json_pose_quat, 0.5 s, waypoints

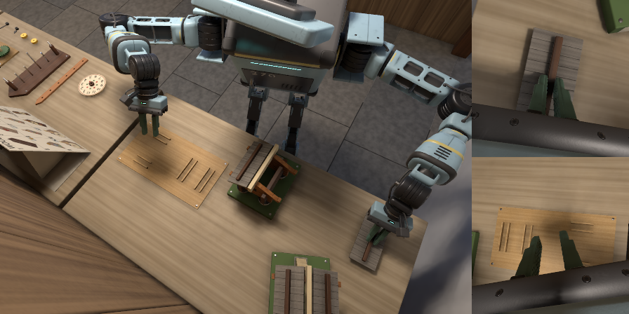R 457 -356 198, 54 1 -84, 1 -100 0, 28. L 596 404 36, 49 -15 -86, -28 -96 1, 11. Base. Camera 851 71 969, -42 -15 -89, -24 97 -5
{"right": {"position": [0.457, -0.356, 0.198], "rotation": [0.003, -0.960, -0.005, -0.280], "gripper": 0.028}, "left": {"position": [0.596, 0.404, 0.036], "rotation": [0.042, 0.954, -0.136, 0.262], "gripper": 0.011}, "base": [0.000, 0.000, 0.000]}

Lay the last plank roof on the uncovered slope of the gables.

{"left": {"position": [0.557, 0.267, 0.134], "rotation": [0.151, 0.952, -0.110, 0.241], "gripper": 0.000}}
